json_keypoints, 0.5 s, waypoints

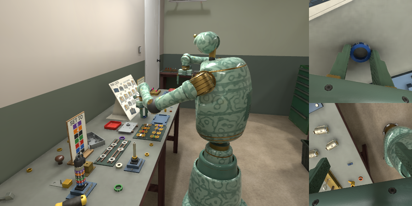R 399 -399 198, 1 0 -100, -100 -10 -1, 110. L 555 35 15, -1 -1 -100, -37 -93 1, 33. Base. Camera -173 1237 558, 45 -84 -30, -88 -47 0
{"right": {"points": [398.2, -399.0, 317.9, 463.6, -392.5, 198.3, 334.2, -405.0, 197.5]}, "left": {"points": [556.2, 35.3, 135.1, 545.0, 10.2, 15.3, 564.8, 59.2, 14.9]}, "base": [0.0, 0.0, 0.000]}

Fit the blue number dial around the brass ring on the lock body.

{"right": {"points": [398.1, -398.8, 318.0, 463.5, -392.3, 198.4, 334.2, -404.8, 197.6]}, "left": {"points": [554.1, 40.3, 168.0, 549.3, 30.3, 48.1, 556.0, 49.1, 47.9]}, "base": [0.0, 0.1, 0.000]}
